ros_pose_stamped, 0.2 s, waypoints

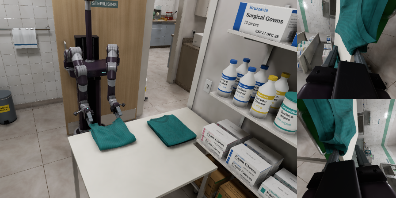R 558 -168 843, 95 1 -30, 30 0 95, 55. L 555 74 841, 95 -1 -30, -30 1 -95, 55. Base. Camera 1854 -492 1815, -74 47 -48, 48 87 10
right_pose: {position: {x: 0.5576, y: -0.1683, z: 0.8426}, orientation: {x: 0.567, y: 0.572, z: 0.420, w: 0.418}}
right_gripper: {position: 0.0547}
left_pose: {position: {x: 0.5548, y: 0.0735, z: 0.8413}, orientation: {x: -0.567, y: 0.572, z: -0.420, w: 0.419}}
left_gripper: {position: 0.0551}
base: {forward: 0.0000, left: 0.0000, turn_left: 0.000}

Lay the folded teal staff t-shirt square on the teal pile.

right_pose: {position: {x: 0.5478, y: -0.1680, z: 0.8442}, orientation: {x: 0.562, y: 0.563, z: 0.427, w: 0.430}}
left_pose: {position: {x: 0.5451, y: 0.0736, z: 0.8429}, orientation: {x: -0.562, y: 0.562, z: -0.428, w: 0.430}}
base: {forward: -0.0001, left: 0.0000, turn_left: 0.000}
